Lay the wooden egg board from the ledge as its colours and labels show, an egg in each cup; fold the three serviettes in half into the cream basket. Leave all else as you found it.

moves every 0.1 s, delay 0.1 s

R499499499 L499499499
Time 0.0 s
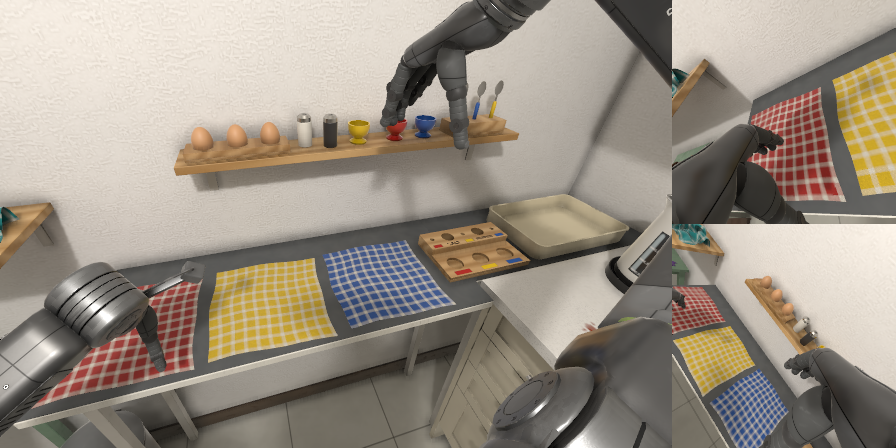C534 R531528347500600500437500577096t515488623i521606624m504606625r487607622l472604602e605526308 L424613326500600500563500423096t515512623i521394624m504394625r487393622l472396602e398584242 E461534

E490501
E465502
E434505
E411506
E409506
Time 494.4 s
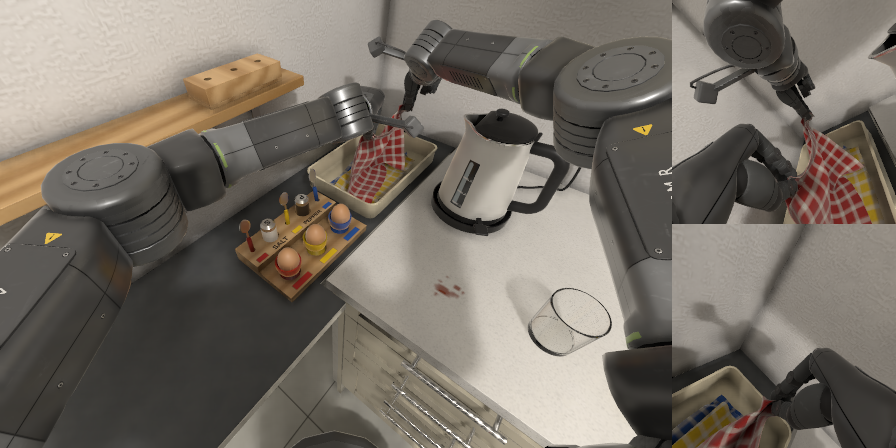C547 R547582428497596526533476591000t514538625i523548625m508549626r490543556l478542551e572532320 L521582397509588547472547416000t515465625i522454624m506455625r490457556l478458551e450549301 E489546

R503491496501497502500 L501491496501498498500
R504488496502496502500 L502489494502498497500e501494501
R505485495503495502500 L503485493503497497500
R505483494504494503500 L503483493503497497500
R506483494504494503500 L503483493503497497500
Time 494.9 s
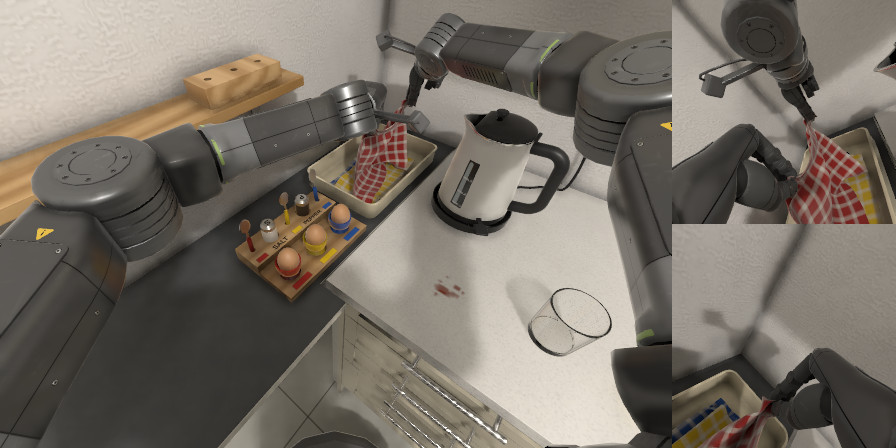C547 R549578427492595529528474592000t514538625i523548625m508549626r490543556l478542551e579530317 L523577395511586550477551417000t515465625i522454624m506455625r490457556l478458551e449546301 E489546

R507483494505493502500 L504484493503497497500
R507485494505493501500 L504485493502497497500
R507485493506493501500 L504485493502497497500
R506485493507492501500 L503485493502497497500
R506486492508492501500 L504485493502497496500
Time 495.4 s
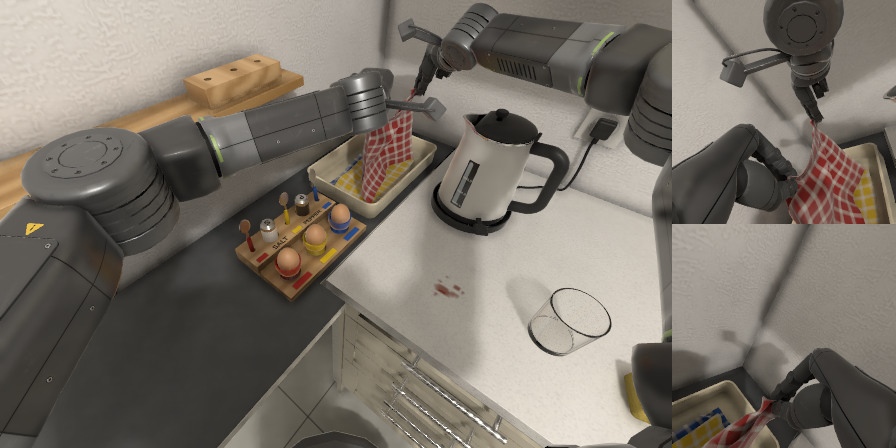C547 R553570425486592536518466592000t514538625i523548625m508549626r490543556l478542551e590528313 L525570393513583554485555418000t515466625i522454624m506455625r490457556l478458551e449545301 E489546

R506486492509492500500 L504485494502497496500
R507487492510492500500 L504486494502498497500
R506489492510492499500 L503487494502498497500
R505491493510493499500 L502489494502498497500
R504492494509494499500 L502492495
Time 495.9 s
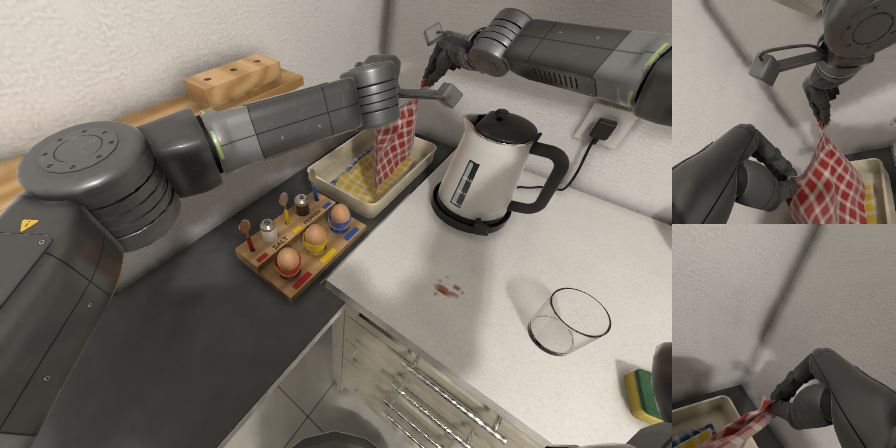C547 R556564423480585548505452587000t514538625i523548625m508549626r490543556l478542551e600529307 L527563390515581557492559419000t516466625i522454624m506455625r490457556l478458551e449543301 E489546

R503494495507496500500 L501493496501499498500e502496499
R502495495506497500500 L501494497
R501496496504497499500 L500495497
L499497498500500499500
R499497498501499500500 L499498498
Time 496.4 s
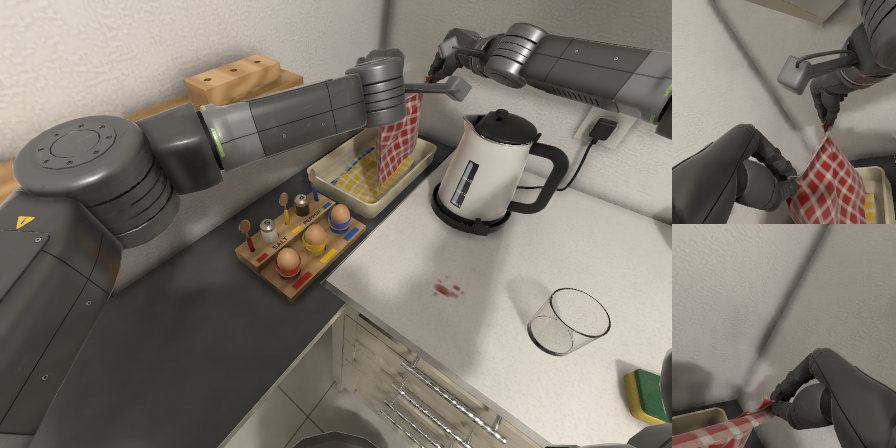C547 R557562422478580556498443582000t514537625i523548625m508549626r490543556l478542551e604532305 L528561390516580558494560420000t516466625i522454624m506455625r490457556l478458551e449542301 E489546

hold
hold
hold
hold
hold
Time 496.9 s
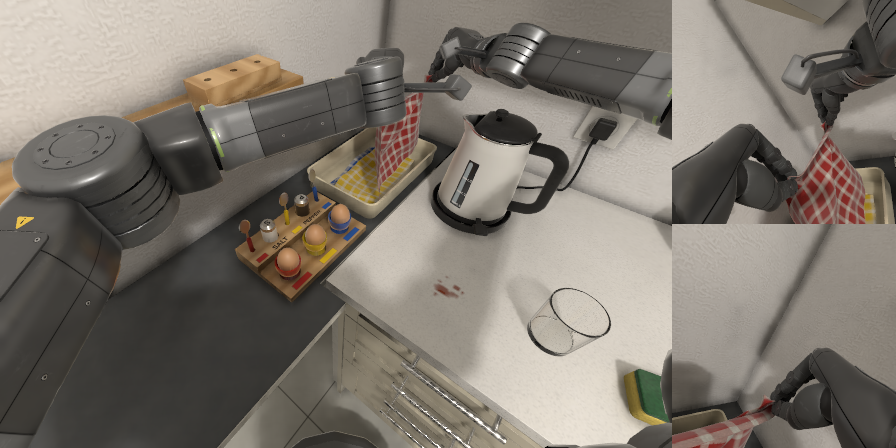C547 R557562421477580556498442582000t514537625i523548625m508549626r490543556l478542551e605532305 L528561390517580558494560420000t516466625i522454624m506455625r490457556l478458551e449542301 E489546

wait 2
R498499500499501499500 L498500499
R497499501498502499500 L498502500500501501500
R494498502497504498500 L497505501499501502500
R492498503496505497500 L496506502499501502500
R491498505495506497500 L495508502499502502500
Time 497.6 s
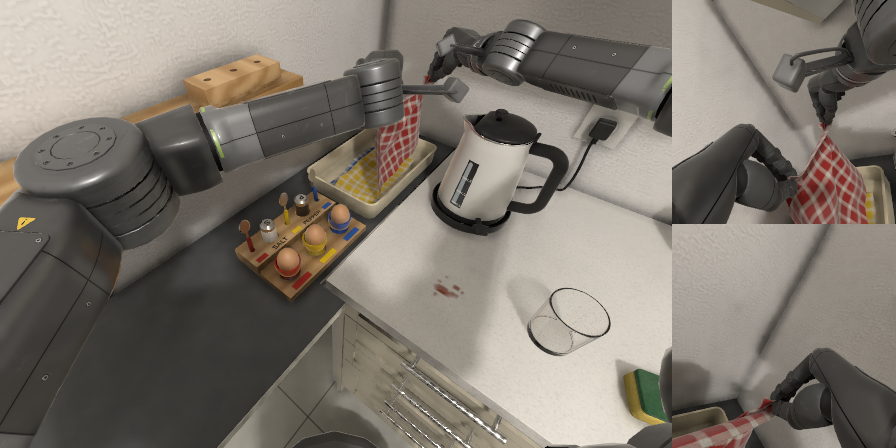C547 R556562423481582554501445584000t514538625i523548625m508549626r490543556l478542551e601530307 L528563390516580557492559420000t516466625i522454624m506455625r490457556l478458551e449543301 E489546

R490499506494506497500 L494510503499503502500
R490499506494507497500 L494511503499503502500
R491499505494506497500 L495509503499502502500
R493498503495505497500 L496507502499501502500
R495498502496504497500 L498505501499501502500
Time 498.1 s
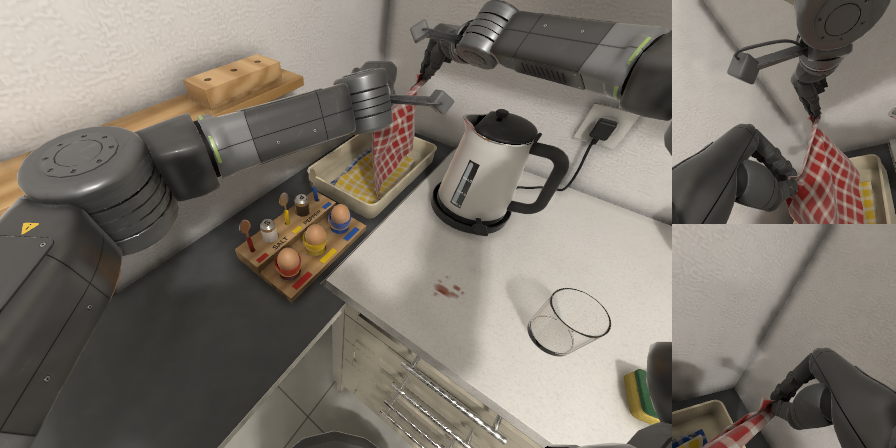C547 R553562426490588547507454588000t514538625i523548625m508549626r490543556l478542551e592527311 L526568392515582555487557419000t515466625i522454624m506455625r490457556l478458551e449545301 E489546

R496498501498503498500 L499504500
R496498501498502499500 L498502500500501501500
L498501499500501500500
L498499499
hold
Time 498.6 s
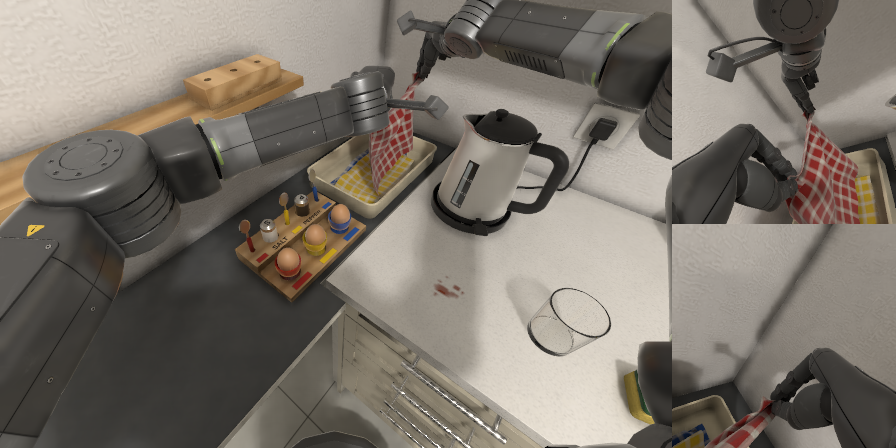C547 R551562427494590543510457590000t514538625i523548625m508549626r490543556l478542551e588526313 L525570393514583554485556419000t515466625i522454624m506455625r490457556l478458551e448546301 E489546

hold
hold
hold
hold
hold
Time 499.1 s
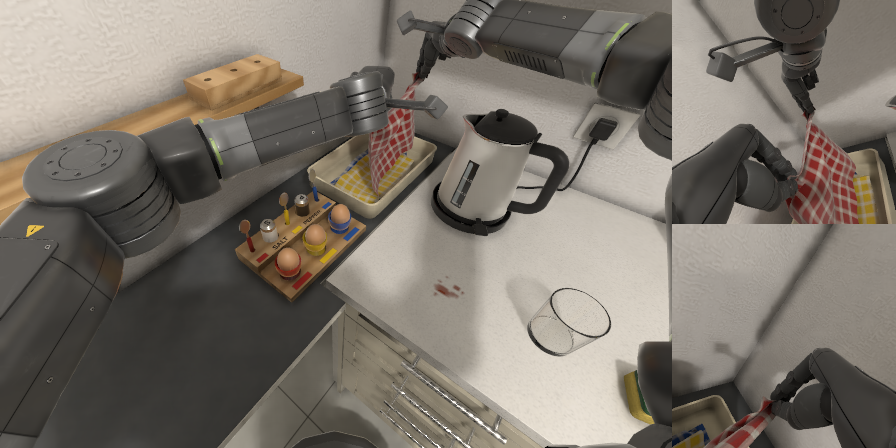C547 R552562427494590543510457590000t514538625i523548625m508549626r490543556l478542551e588526313 L525570393515583554485556419000t515466625i522454624m506455625r490457556l478458551e448546301 E489546

hold
hold
R498500499500501500500 L498500499
R497501500500502500500 L497501500499500501500
R495503501499503499500 L496503501499501502500
R494505503498504499500 L497504501499502502500
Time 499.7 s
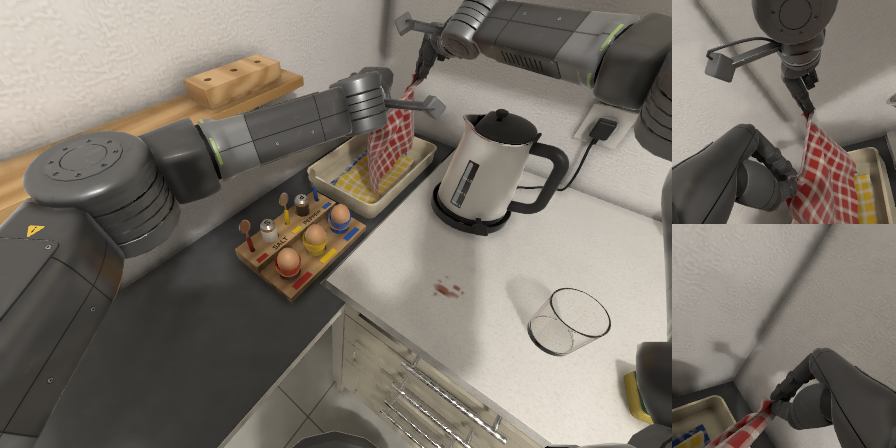C547 R551563427495590543512458590000t514538625i523548625m508549626r490543556l478542551e587526314 L525571394514583553484555418000t515465625i522454624m506455625r490457556l478458551e448546301 E489546

R492507504497505499500 L495506501499502502500
R492507505497506499500 L494506502498501502500
R491507505497507499500 L494506503498501503500
R491508505497507499500 L496506503498502503500e504498499
R492507505498506499500 L496506502498502503500
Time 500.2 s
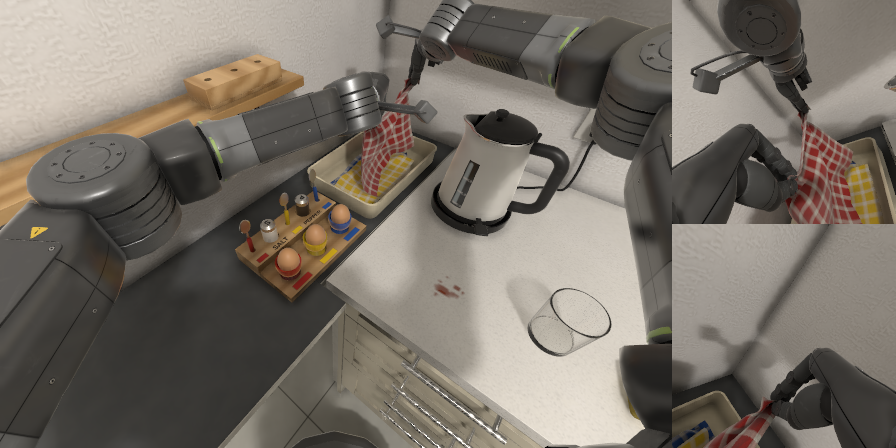C547 R547568430500592538520463591000t514538625i523548625m508549626r490543556l478542551e577528318 L523575395512586550479552417000t515465625i522453624m506455625r490457556l478458551e449546301 E489546

R494506504498505499500 L496505502498502502500
R495505502498504499500 L496505501499501502500
R495504501499503499500 L496504500499501501500
R496502501499503499500 L497502499499501501500
R497501501 L497501500
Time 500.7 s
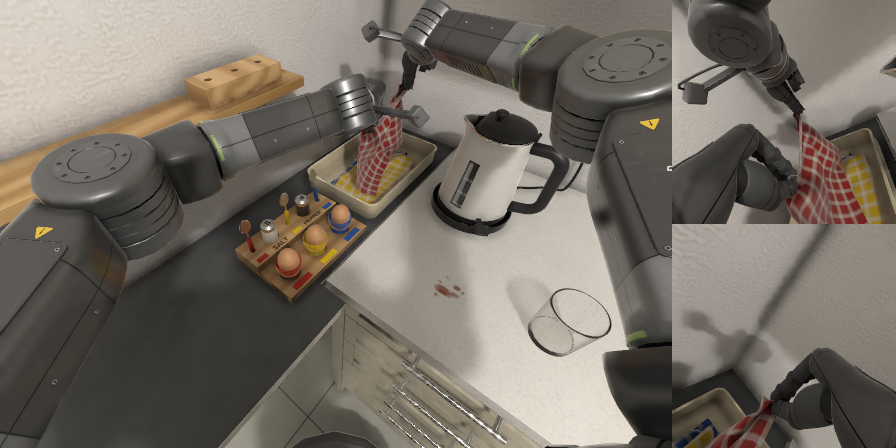C547 R545571432504594535526465590000t514538625i523548625m508549626r490543556l478542551e569531320 L521578397510587548476549416000t515465625i522453625m506455625r490457556l478458551e449547301 E489546

R498499499500501500500
R499499498
hold
hold
hold
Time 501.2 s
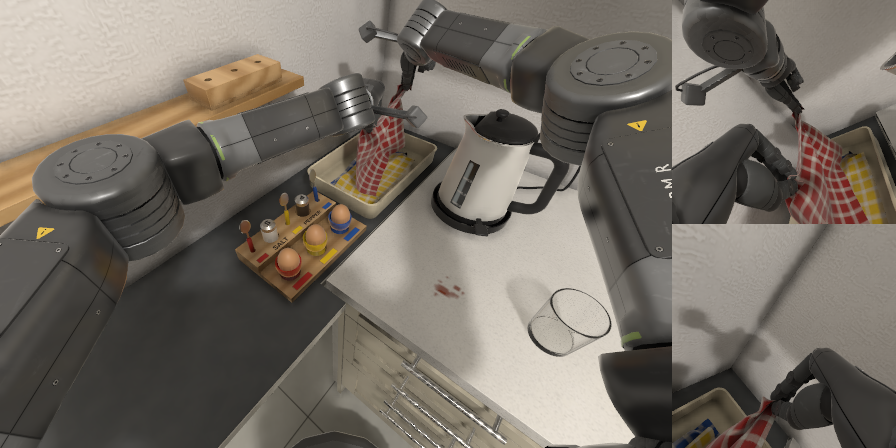C547 R545571433504594535527465590000t514538625i523548625m508549626r490543556l478542551e568532320 L521578397510587548476549416000t515465625i522453625m506455625r490457556l478458551e450547301 E489546

hold
hold
hold
hold
hold
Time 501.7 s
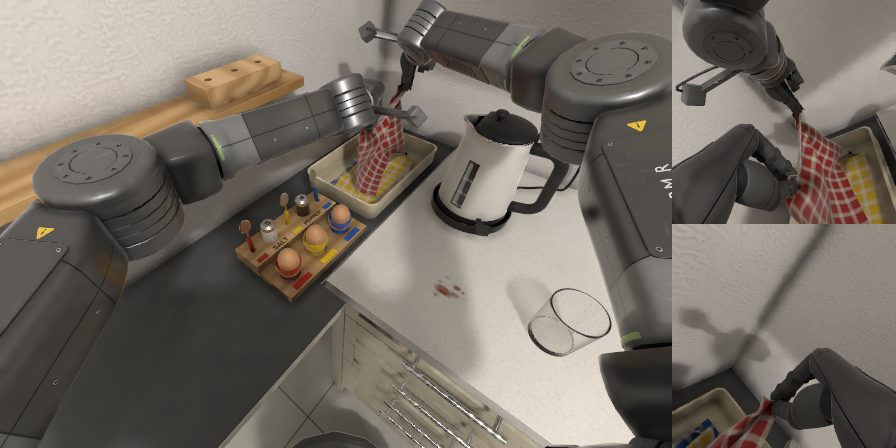C547 R545571433504594535527465590000t514538625i523548625m508549626r490543556l478542551e568532320 L521578397510587548476549416000t515465625i522453625m506455625r490457556l478458551e450547301 E489546

hold
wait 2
R498500499500500501500 L499498498
R497501500501500502500 L498497498501501500500
R495502500501500504500 L497496498
R494503500501500505500 L496496499502502499500
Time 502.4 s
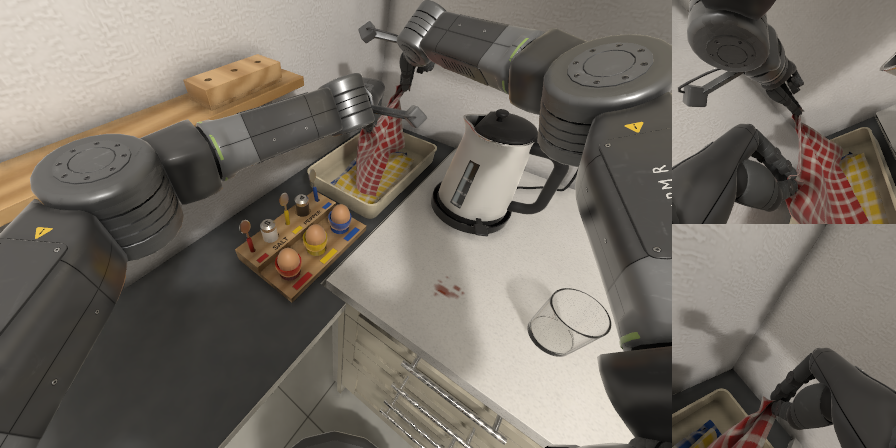C547 R544572433502594535528466590000t514538625i523548625m508549626r490543556l478542551e568532321 L521578397510587548475549417000t515465625i522453625m506455625r490457556l478458551e449547301 E489546

R492504501502500506500 L496495499502502499500
R491505502502499507500 L496495499502502499500
R491505502502499507500 L497495499502502499500
R493505502502499506500 L496496499502502499500
R494504501502500505500 L496496499502502499500
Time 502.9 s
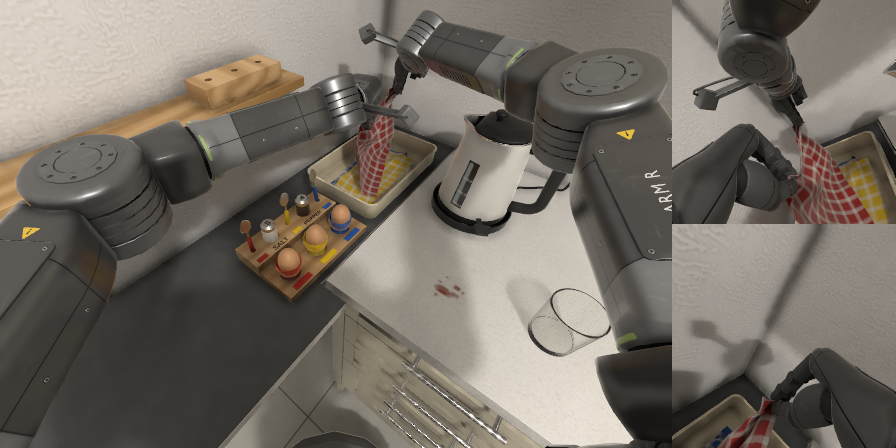C547 R540575435491592538531467589000t514538625i523548625m508549626r490543556l478542551e568536321 L520576398513585551473552419000t515465625i522453625m506455625r490457556l478458551e446547301 E489546

R495503500501500505500 L497496498
R495502499501500504500e496502502 L498497498501501499500
R497501499
hold
L499497498
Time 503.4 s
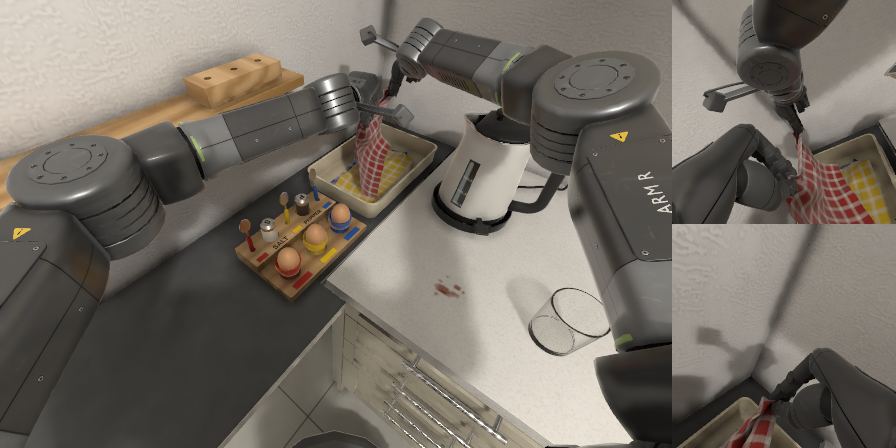C547 R538577436486591539532467589000t514538625i523548625m508549626r490543556l478542551e567536321 L519575398515584552472554420000t516465625i522453625m506455625r490457556l478458551e444547301 E489546

hold
hold
hold
hold
hold
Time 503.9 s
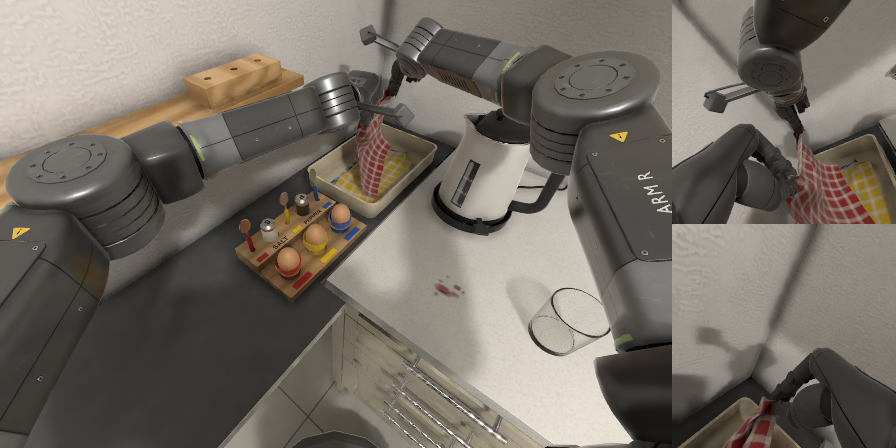C547 R538576436486591539532467589000t514538625i523548625m508549626r490543556l478542551e567536321 L519575398515584552472554420000t516465625i522453625m506455625r490457556l478458551e444547301 E489546

hold
hold
hold
hold
R500498497499500499500 L498499499
R502498496498501498500 L498499499499501501500
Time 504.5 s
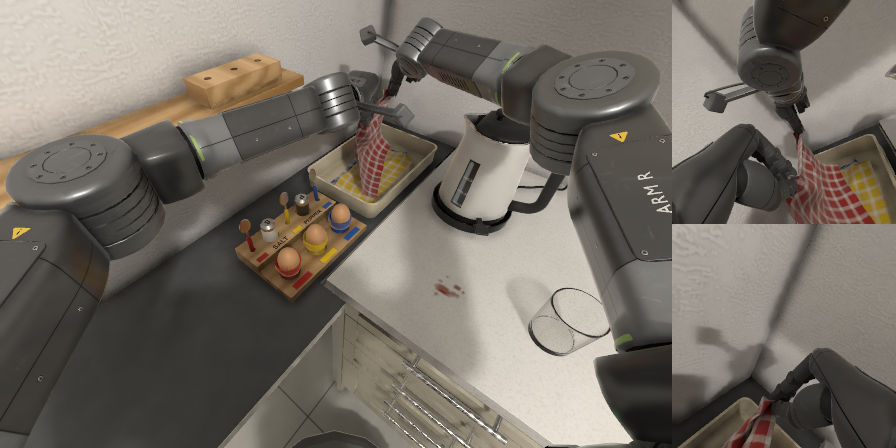C547 R538577436486591539532467589000t514538625i523548625m508549626r490543556l478542551e567536321 L519575398515584552472554420000t516465625i522453625m506455625r490457556l478458551e444547301 E489546

R503497495497502497500 L498498499498502501500
R505496494496502496500 L498497499498502501500
R506496493495503494500 L498498500498502501500
R508496492495503494500 L497499500497502502500
R508497491494503494500 L497499500497502502500
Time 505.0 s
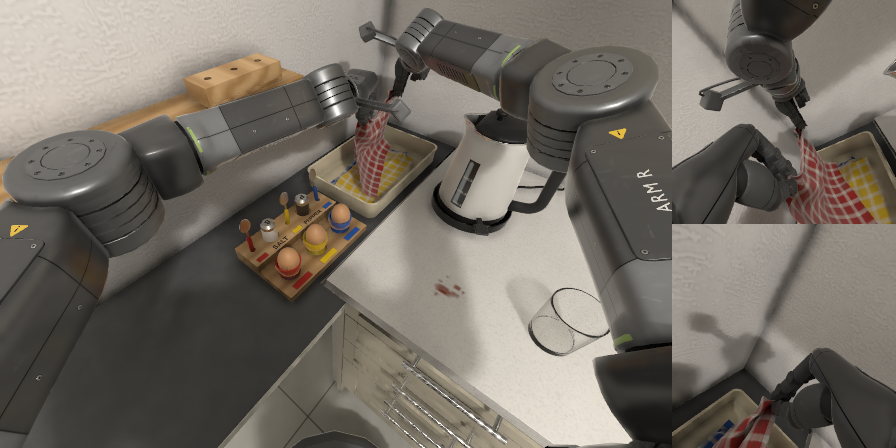C547 R542576433495595532534471590000t514538625i523548625m508549626r490543556l478542551e566534321 L518575398515587548469550419000t515465625i522453625m506455625r490457556l478458551e445545301 E489546

R509497490494503495500 L498498500498503501500
R508497490495503496500 L499498500499503500500
R509497490496503497500 L498498499499503500500
R509497489496503497500 L498499499499502501500
R508497489496503497500 L498498500499502501500
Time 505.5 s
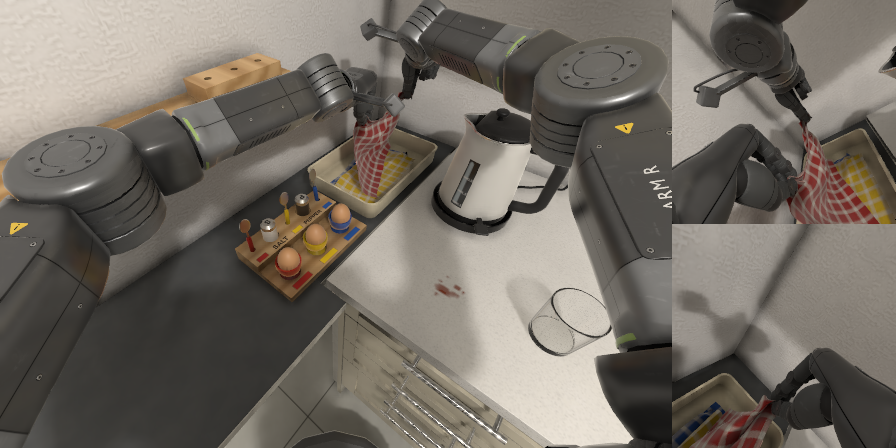C547 R547575429503597524536477590000t514538625i523548625m508549626r490543556l478542551e567532321 L518575399515588545464547419000t515465625i522453625m506455625r490457556l478458551e445545301 E489546

R507497490497503498500 L499498500499502500500
R507498491498502499500 L498498500499502500500
R506498492498502499500 L498499499499502500500
R504498493 L499499498500502500500
R502498494499501500500
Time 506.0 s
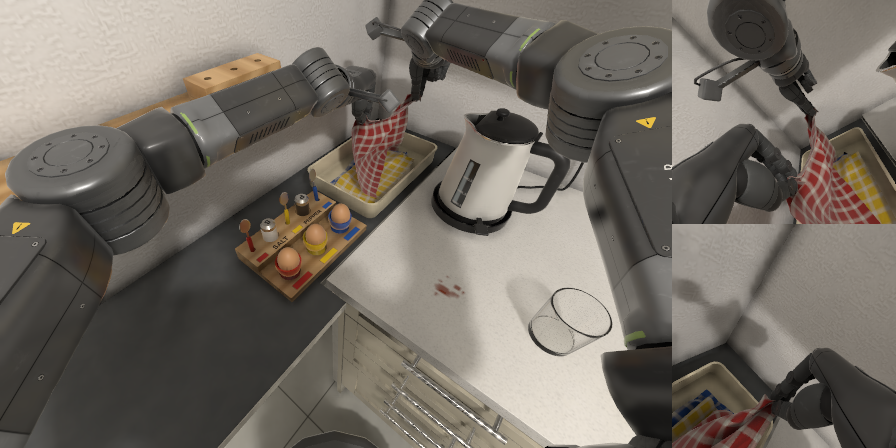C547 R551575425506598520539480590000t515538625i523548625m508549626r490543556l478542551e569530320 L518575399516589543461545420000t515465625i522453625m506455625r490457556l478458551e446545301 E489546

R502498495
hold
L499499499
hold
hold
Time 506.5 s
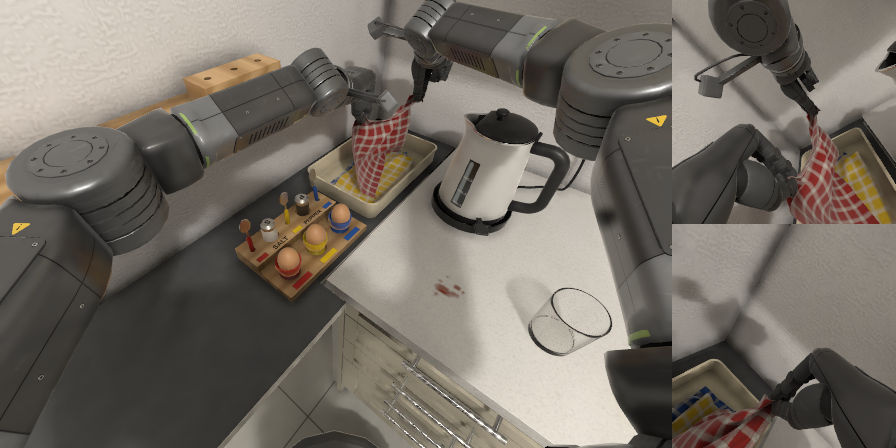C547 R551575424506598519540480590000t515538625i523548625m508549626r490543556l478542551e571530319 L518575400517589543461546420000t515465625i522453625m506455625r490457556l478458551e446545301 E489546

hold
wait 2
R499498498501499500500 L499498497
R500496497502497500500 L500497497500499499500
R501494497503495501500 L500496497501498498500e501496500
R501493496505493501500 L502495496501498498500
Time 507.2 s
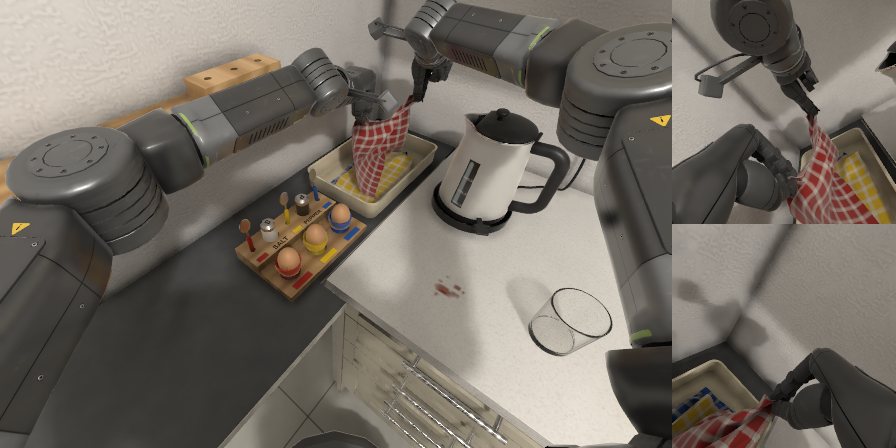C547 R551574424505598521538479590000t514538625i523548625m508549626r490543556l478542551e574529319 L518575399517589543462546420000t515465625i522453625m506455625r490457556l478458551e446544301 E489546

R502491496507491502500 L502494495501497498500
R503491495508490502500 L502495495501497498500
R504490494508489502500e525495490 L501494496502497498500
R503489494508489501500 L502494496502496497500
R504489494509489501500 L502494495502496497500
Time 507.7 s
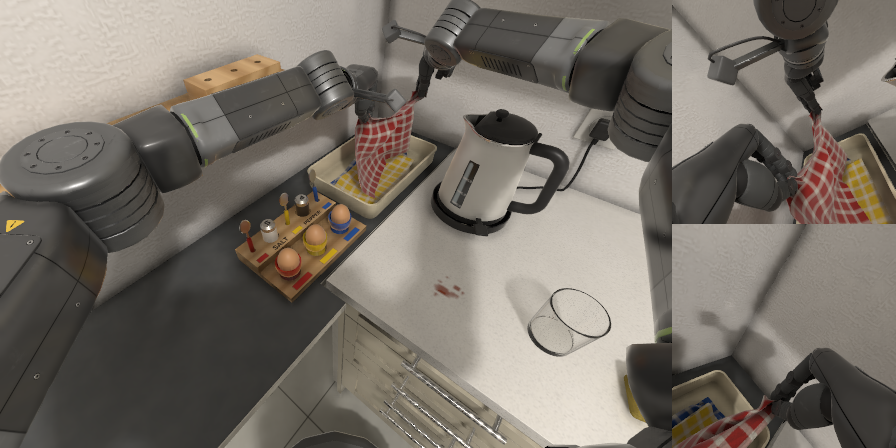C547 R553570423498594533523468592000t514538625i523548625m508549626r490543556l478542551e586526314 L519572398518587546468549419000t516465625i522453625m506455625r490457556l478458551e445544301 E489546

R504489494509490501500 L502493495501497498500
R505489493509490501500 L502493495501497498500
R505488492510490501500 L503493495502496498500
R505489492509492501500 L502494495
R505491493508493501500 L501495496501497499500
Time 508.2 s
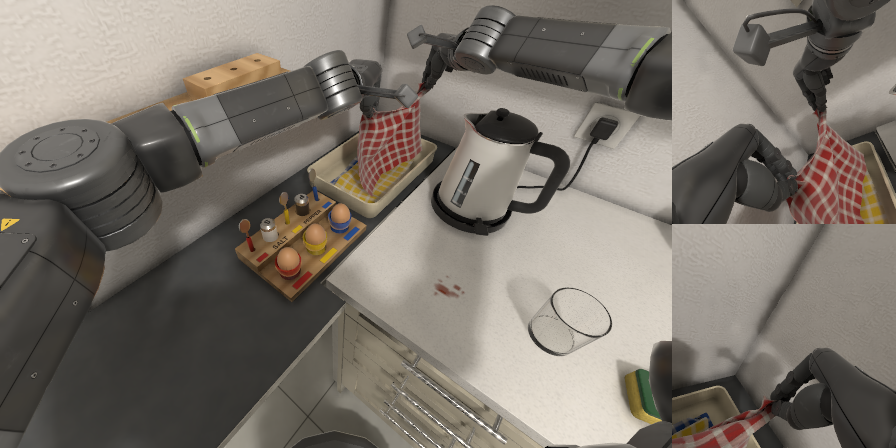C547 R555566421490589545509455589000t514538625i523548625m508549626r490543556l478542551e596527309 L521570397518585549474552419000t516465625i522453625m506455625r490457556l478458551e445543301 E489546

R504492494507494501500 L501495497501498499500
R504494495506495500500 L501496497501498499500
R502495495505496500500 L501497497
R501496496 L500497497501499499500
R500497497502499500500
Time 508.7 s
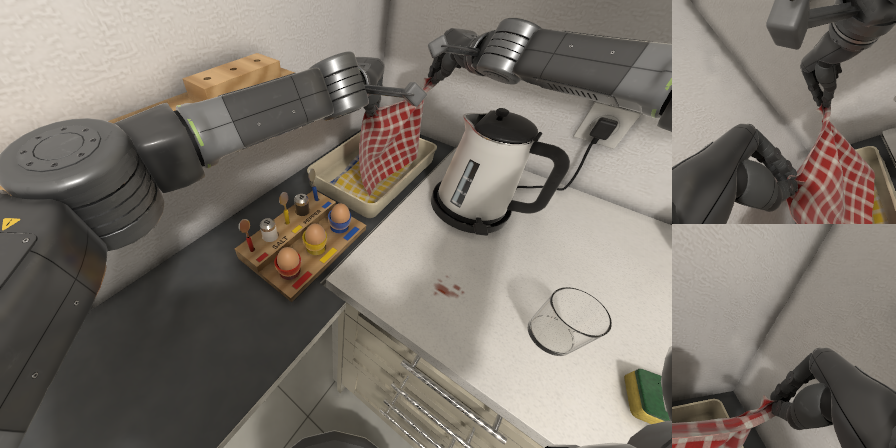C547 R557562419484582555500445583000t514538625i523548625m508549626r490543556l478542551e604530304 L522568396518584551478554418000t516465625i522453625m506455625r490457556l478458551e445543301 E489546

R499497498
hold
hold
hold
hold
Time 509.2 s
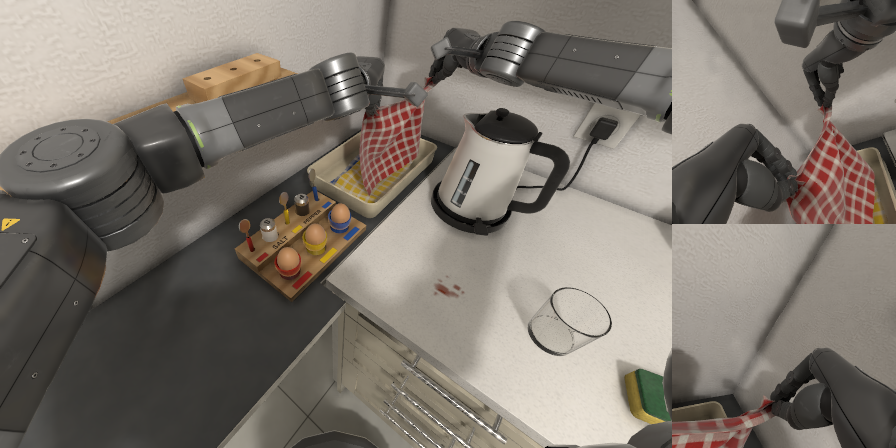C547 R557562419484582555500444583000t514538625i523548625m508549626r490543556l478542551e605530304 L521568396518584551479554419000t516465625i522453625m506455625r490457556l478458551e445543301 E489546

hold
hold
hold
hold
hold
hold
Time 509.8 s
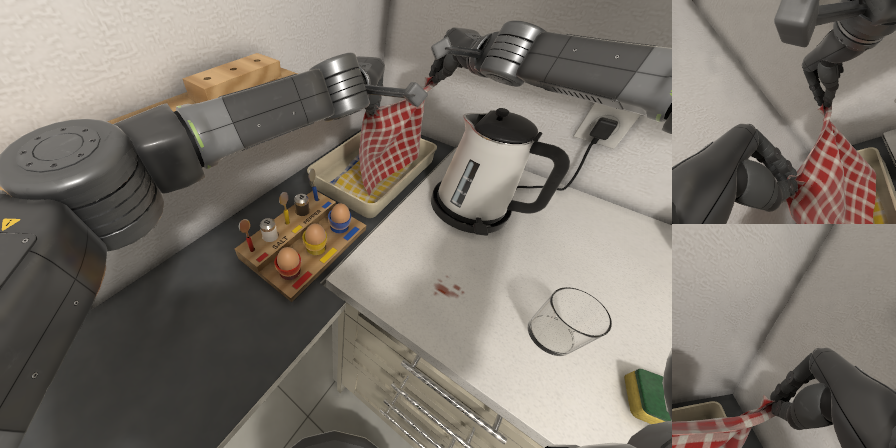C547 R557562419484582555500444583000t514538625i523548625m508549626r490543556l478542551e605530304 L521568396518584551479554419000t516465625i522453625m506455625r490457556l478458551e445543301 E489546

R498499499499501500500
R497500500498502500500 L499500499499500501500
R496502501496504499500 L499502499
R496503502495505499500 L498503499499500501500
R495504503494507499500 L497504500500501501500
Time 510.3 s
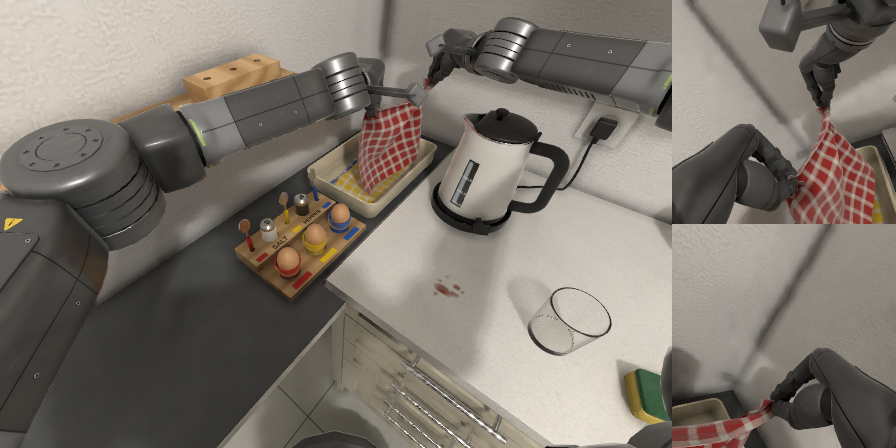C547 R556563420487584552504448585000t514538625i523548625m508549626r490543556l478542551e602529306 L521569396517585550478553418000t516465625i522453625m506455625r490457556l478458551e446543301 E489546

R494504504493508498500e480491510 L497504500499501502500
R493505504492509498500 L497505500
R494504504493509498500 L498504500499501502500
R494506504492509498500 L498505500499501502500
R494505504492508498500 L498504500
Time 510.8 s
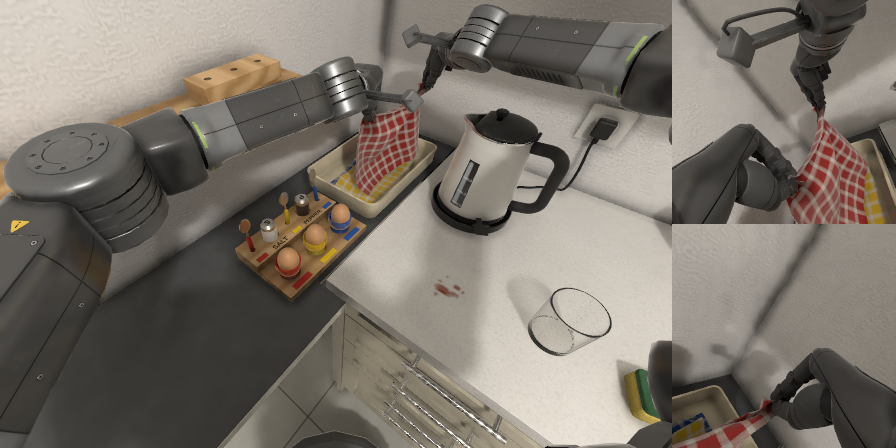C547 R554567422497591542515459590000t514538625i523548625m508549626r490543556l478542551e592526311 L521572397515586549475551418000t516465625i522453625m506455625r490457556l478458551e447544301 E489546

R494504503493508499500 L498505499499500501500
R495503502495507499500 L498504499499500502500
R496503502495506499500 L498502499
R497502501496505499500 L498501499
R497501501497503499500 L499501499500501501500
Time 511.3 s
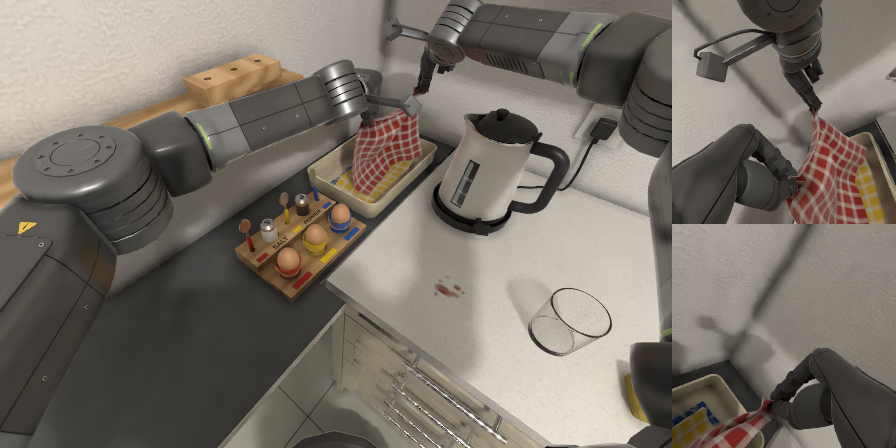C547 R553569424502595532525469591000t514538625i523548625m508549626r490543556l478542551e582526315 L520574397513587547474549417000t516465625i522453625m506455625r490457556l478458551e447545301 E489546

R497500500498502499500 L499501499
hold
hold
L499498498
hold
